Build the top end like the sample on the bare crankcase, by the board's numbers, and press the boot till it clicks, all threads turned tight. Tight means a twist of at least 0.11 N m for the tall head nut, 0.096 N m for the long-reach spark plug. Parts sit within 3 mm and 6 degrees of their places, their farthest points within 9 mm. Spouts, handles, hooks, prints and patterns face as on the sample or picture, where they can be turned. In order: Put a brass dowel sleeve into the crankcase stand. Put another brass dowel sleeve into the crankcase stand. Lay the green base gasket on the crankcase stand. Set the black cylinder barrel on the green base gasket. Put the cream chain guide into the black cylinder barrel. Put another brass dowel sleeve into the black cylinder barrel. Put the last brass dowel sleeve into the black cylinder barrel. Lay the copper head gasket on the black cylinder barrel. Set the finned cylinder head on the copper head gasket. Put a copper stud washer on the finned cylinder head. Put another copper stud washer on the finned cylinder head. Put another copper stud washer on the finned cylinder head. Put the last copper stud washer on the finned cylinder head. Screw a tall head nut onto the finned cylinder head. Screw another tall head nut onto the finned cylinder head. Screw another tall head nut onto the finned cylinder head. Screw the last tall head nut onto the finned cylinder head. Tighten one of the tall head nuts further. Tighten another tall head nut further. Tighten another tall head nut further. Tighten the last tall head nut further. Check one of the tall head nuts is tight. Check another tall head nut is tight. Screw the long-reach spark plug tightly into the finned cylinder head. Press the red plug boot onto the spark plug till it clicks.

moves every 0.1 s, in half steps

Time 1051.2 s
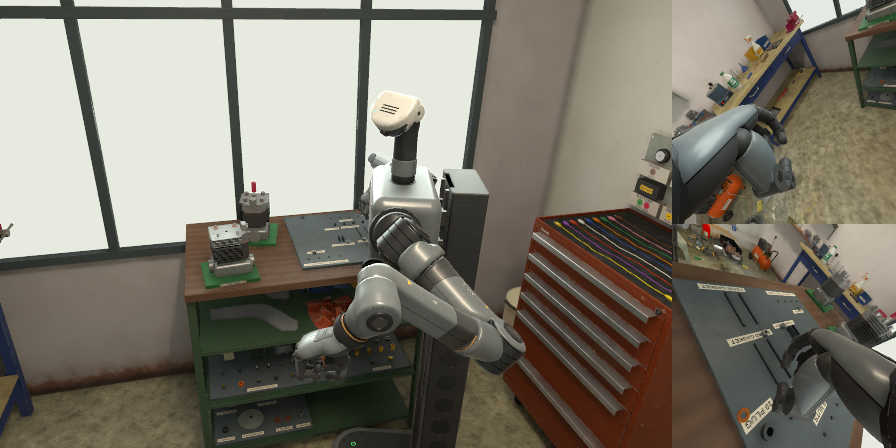C525 R540723738499600500426499433010t517528608i526564609m506544574r487540567e580660675 L496668435500600500597500475010t518472607i526435609m506456575r487460567e587667459

R572534544
R545526528
R524520517
R508512507
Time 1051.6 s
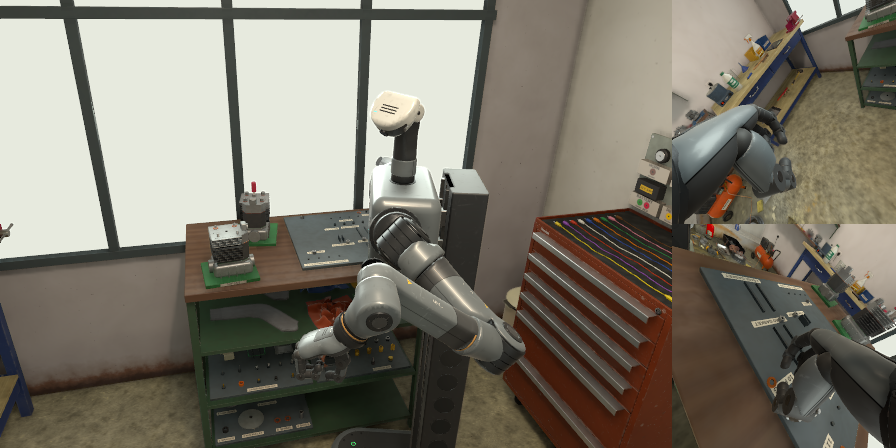C525 R551730745499600500426499432010t517528608i526564609m506544574r487540567e570659680 L496668435500600500597500475010t518472607i526435609m506456575r487460567e587667459

R503504503
R502502501
hold
R500500500498500499500
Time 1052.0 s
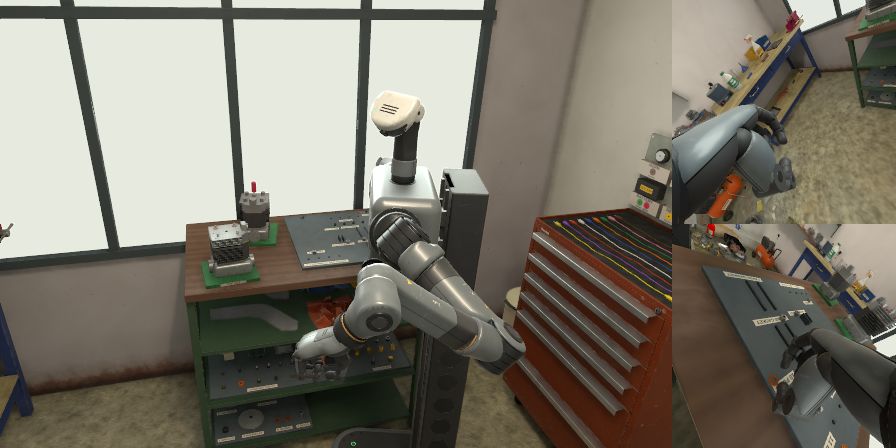C525 R552730745499600500426500432010t517528608i526564609m506544574r487540567e569659681 L496668435500600500597500475010t518472607i526435609m506456575r487460567e587667459

hold
hold
R496510499i500499500
R494522498t500501500
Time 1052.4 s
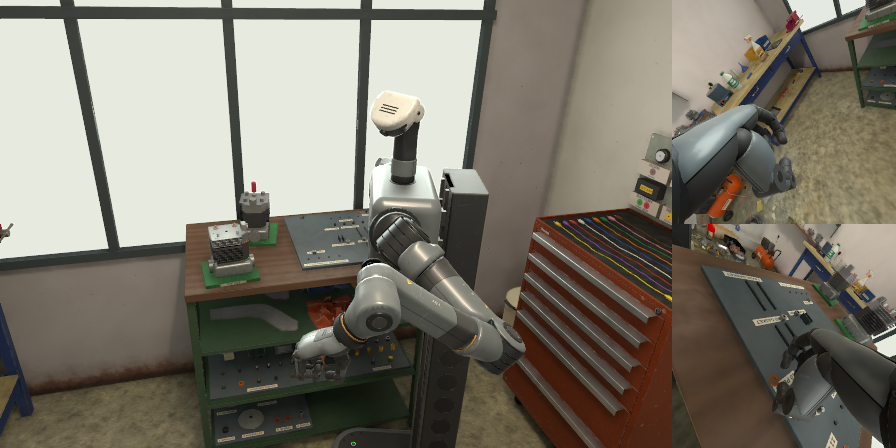C525 R551731745499600500426499432010t517528608i526564609m506544574r487540567e567659681 L496668435500600500597500475010t518472607i526435609m506456575r487460567e587667459

R494528498
R496526501
R497520501
R500512500
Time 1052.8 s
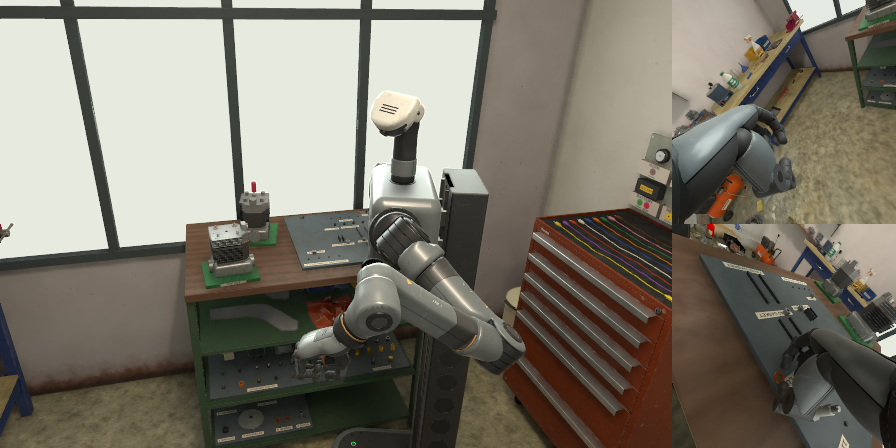C525 R550737745499600500426499432008t517529608i525563609m506544574r487540567e560660683 L496668435500600500597500475010t518472607i526435609m506456575r487460567e587667459

R501506498
R502504501
R502504501e503502497
Re510504495
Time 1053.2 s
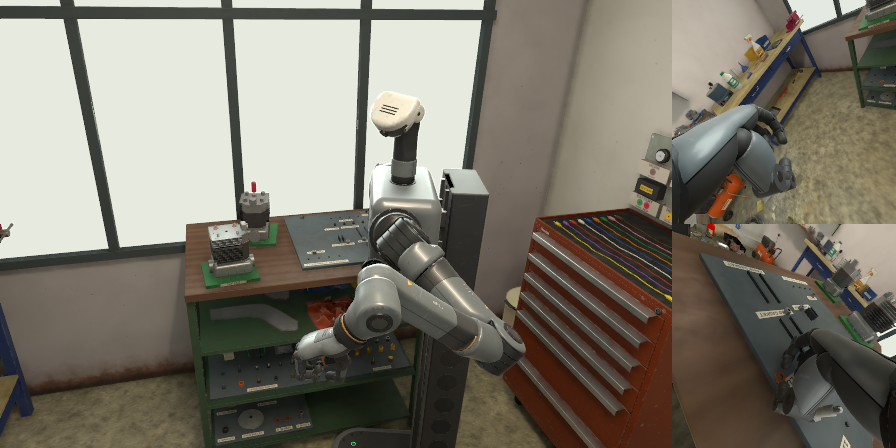C525 R550737745499600500426500432008t517529608i525563609m506544574r487540567e558660683 L496668435500600500597500475010t518472607i526435609m506456575r487460567e587667459

Ri500501500
hold
Rt500501500i500498500e499500497
R500506500500498500500t500504500i499496500
R502508501
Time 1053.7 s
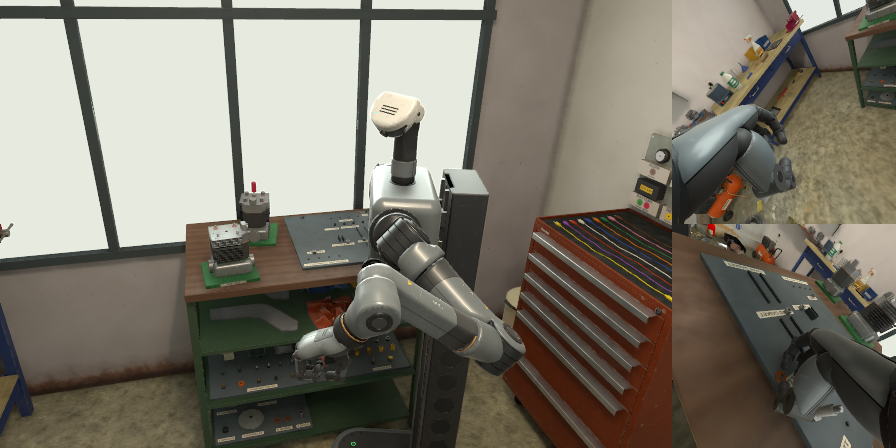C525 R550737745500600500427500432006t517530607i525562608m506544574r487540567e558660684 L496668435500600500597500475010t518472607i526435609m506456575r487460567e586668459

Ri499496501e499500497
R500508500501500498500i499496501e508502496
Rt500498500i500500501
R502508501500500500500t501501499i500498499m500500498r500500498
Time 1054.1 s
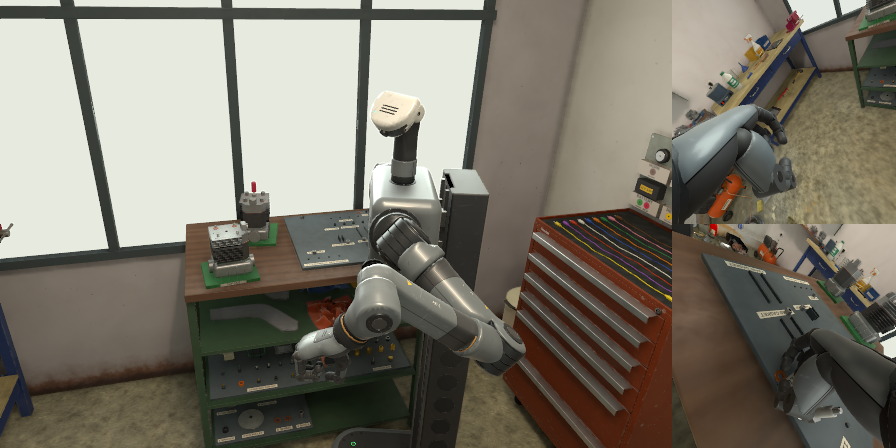C525 R550737745500600500427501432003t517532608i525559609m506544574r487540567e558659684 L496668435500600500597500475010t518472607i526435609m506456575r487460567e587667459

Rm500500497r500500497
Rt501504499i500497499
Rm500500497r500500497e489500502
Rm500500497r500500497e482498504
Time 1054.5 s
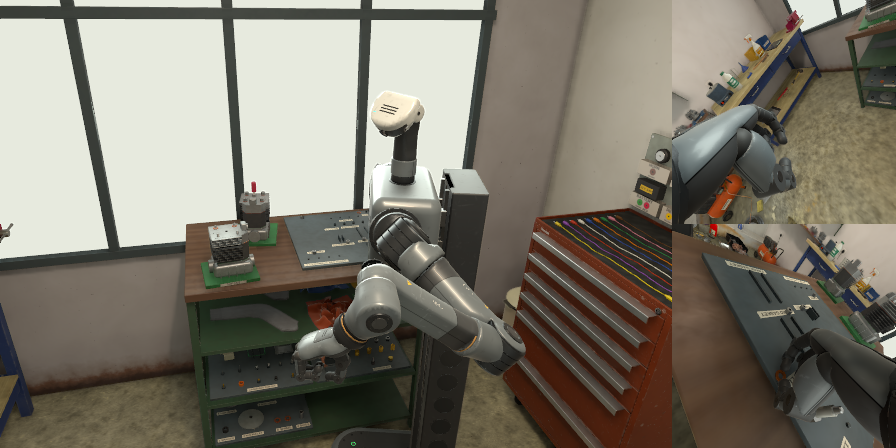C525 R550737745500600500427500431003t517532607i525559608m506544572r487540564e556659684 L496668435500600500597500475010t518472607i526435609m506456575r487460567e587667459

Rt501503499m500500497e505504498
R502502501m500500497r500500497e533510490 L499498502
R502498501
R500492500m500500497r500501498
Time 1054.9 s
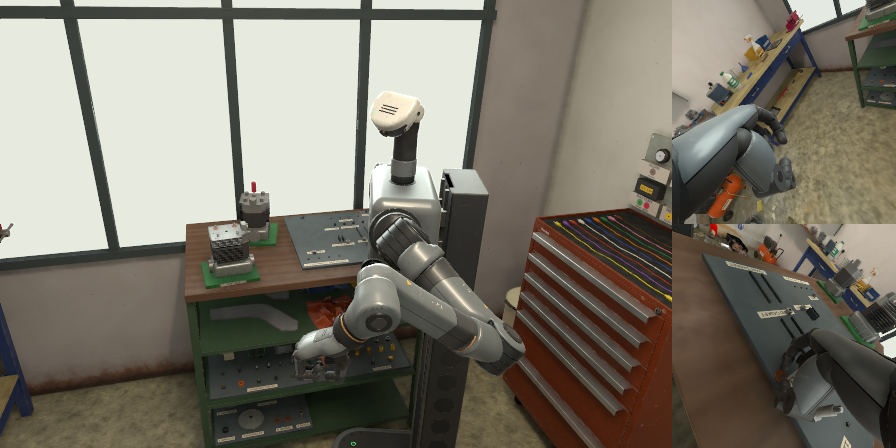C525 R551737745500600500427500432003t517532607i525559608m506544568r487540560e560660683 L496668435500600500597500475010t518472607i526435609m506456575r487460567e586667459

R489480494
R478472484
R460464469
R443460457
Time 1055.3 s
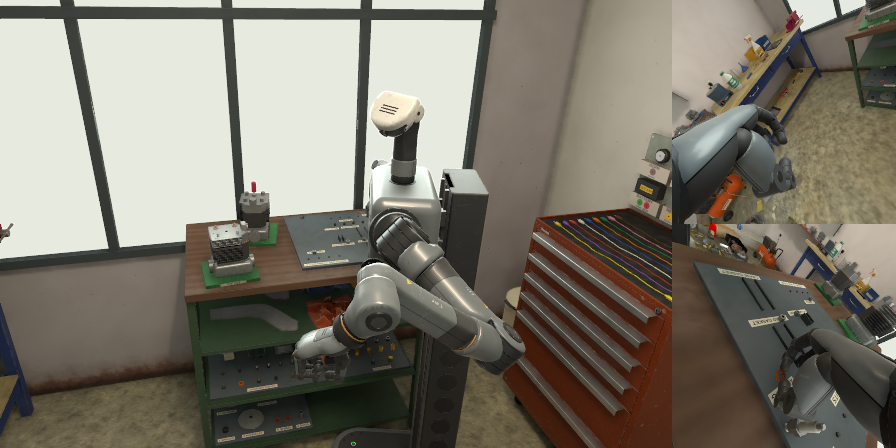C525 R546731742501600500427501432003t517532607i525559609m506544565r487541559e574661678 L496668435500600500597500475010t518472607i526435609m506456575r487460567e586667459

R427458447501502503500e564500467
R411456438
R401454430499502502500
R398454427
